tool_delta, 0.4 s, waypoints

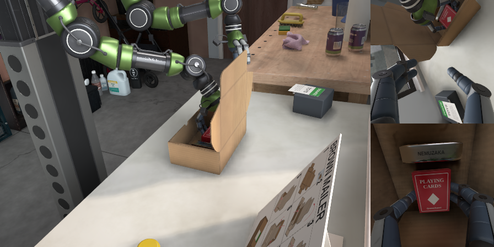R 57 578 958, 0 100 0, -90 0 43, 60, tips 0 -37 145, 12 40 147, -12 39 146. L 171 407 1109, 11 61 -78, -8 79 61, 60, tips 0 39 146, 12 -38 147, -12 -38 147. Base. Camera 607, -4 49 87, 100 8 0

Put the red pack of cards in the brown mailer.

R500501509500500500502t500498500i500502500m500502500 L500500500500500500501t500500500i500500500m500500500 B500500500
